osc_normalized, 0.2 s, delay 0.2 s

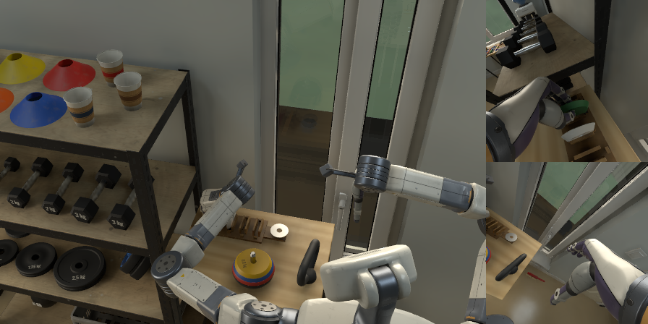R 448 50 390, 0 0 -100, 100 0 0, 96, tips 15 -12 123, 21 106 124, 4 106 125, -13 107 122, -28 104 102. L 620 498 89, 34 -1 -94, -2 -100 0, 10, tips 15 -32 124, 21 -55 125, 4 -57 125, -13 -57 121, -27 -54 109. Base. Camera -564 80 1408, 72 20 -67, 24 -97 -3

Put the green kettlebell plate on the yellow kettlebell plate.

[0.000, 0.000, 0.000, 0.000, 0.000, 0.000, -1.00, 0.000, 0.000, 0.000, 0.000, 0.000, 0.000, 0.000, 0.000, 0.000, 0.000, 0.000, 0.000, 0.000, 0.000, 0.000, -0.001, 0.000, 0.076, 0.000, 0.000, 0.000, 1.00, 0.008, -0.037, -0.034, -0.003, 0.030, -0.021, -0.002, 0.020, -0.009, -0.002, 0.010, -0.004, 0.002, 0.008, -0.003, 0.000, 0.000, 0.000]
